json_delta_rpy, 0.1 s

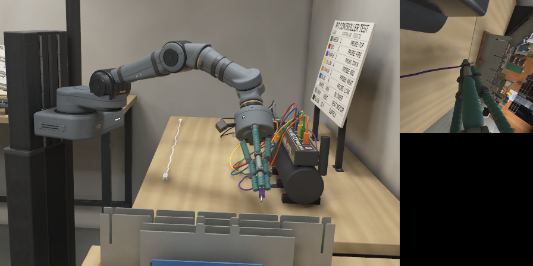R 789 -319 947, 31 -62 -73, 88 -11 47, 16. Base. Camera 1033 -1457 1347, -33 92 -23, 94 34 3

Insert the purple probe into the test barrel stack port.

{"arm": {"position": {"x": -4.8, "y": 3.8, "z": 5.9}, "rotation": {"roll": 3.0, "pitch": -1.5, "yaw": -2.6}, "grip": 0.00}}
